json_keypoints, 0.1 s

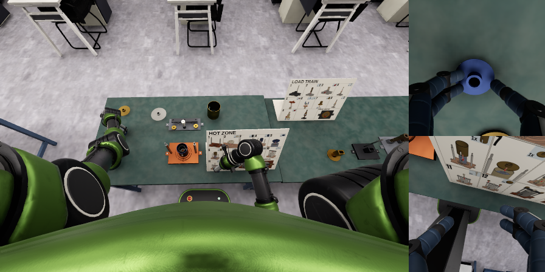R 268 -109 181, 0 0 -100, 35 -94 0, 68, tips 0 -43 145, 12 42 146, -12 41 146. L 550 563 29, 0 0 -100, 20 98 0, 38, tips 0 29 145, 12 -26 146, -12 -27 146. Base. Head 0 66. Camera 93 2 968, 41 0 -91, 0 -100 0
{"right": {"points": [267.5, -108.3, 300.9, 252.5, -67.5, 180.8, 283.1, -149.6, 181.1], "thumb": [0.0, -43.2, 145.4], "index": [11.5, 41.6, 146.4], "middle": [-11.5, 41.5, 146.2]}, "left": {"points": [549.6, 563.1, 149.0, 555.9, 591.3, 29.0, 544.1, 534.4, 29.1], "thumb": [0.0, 28.7, 145.4], "index": [11.5, -26.4, 146.2], "middle": [-11.5, -26.7, 146.2]}, "base": [0.0, 0.0, 0.000], "head": [-0.002, 1.149]}

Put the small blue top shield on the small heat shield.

{"right": {"points": [267.4, -108.4, 300.9, 252.4, -67.3, 180.8, 283.2, -149.9, 181.0], "thumb": [0.0, -43.4, 145.3], "index": [11.5, 41.9, 146.4], "middle": [-11.5, 41.1, 146.2]}, "left": {"points": [549.4, 562.5, 146.5, 555.8, 590.8, 26.6, 544.1, 534.0, 26.5], "thumb": [0.0, 28.5, 144.7], "index": [11.5, -26.7, 146.2], "middle": [-11.5, -27.0, 146.3]}, "base": [0.0, -0.1, 0.000]}
